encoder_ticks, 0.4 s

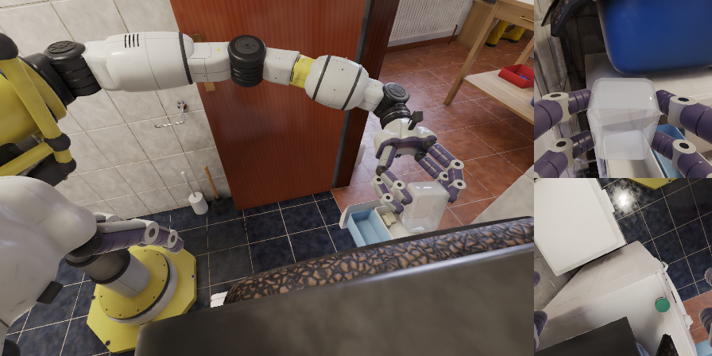R joints 112 12 -88 81 -70 100 141, 674 0 226, 0 0 -100, -34 94 0, 202, tips 29 -117 235, 29 116 235, -29 116 235, -29 -116 235. L joints 83 46 -104 34 5 70 166, 1006 549 48, 50 -84 -21, -86 -50 -5, 70, tips 29 48 234, 29 -48 234, -29 -48 234, -29 48 234. Torso joints 500. Camera 905 68 566, -40 52 -75, 84 53 -8
3319,2185,1050,2969,1251,3182,3656,202,29,-117,235,29,116,235,-29,116,235,-29,-116,235,2996,2567,866,2433,2108,2843,3935,70,29,48,234,29,-48,234,-29,-48,234,-29,48,234,500

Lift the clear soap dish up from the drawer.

3319,2185,1050,2969,1251,3181,3656,202,29,-117,235,29,116,235,-29,116,235,-29,-116,235,3114,2545,775,2446,1965,2843,3988,55,29,38,232,29,-32,231,-29,-32,231,-29,32,231,500
